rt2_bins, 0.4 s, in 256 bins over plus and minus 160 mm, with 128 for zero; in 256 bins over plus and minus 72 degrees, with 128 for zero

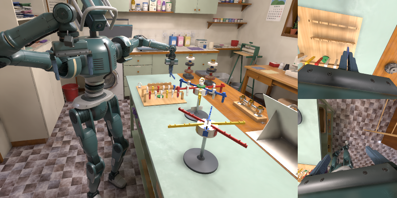R 331 -344 1290, -1 0 -100, -35 -94 0, 110. L 187 696 1020, 0 0 -100, 73 69 0, 5. Base. Camera 939 -723 1511, -51 74 -44, 81 58 3

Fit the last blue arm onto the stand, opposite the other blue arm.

0 128 128 128 128 128 128 0 172 55 163 128 128 118 255 128 128 128
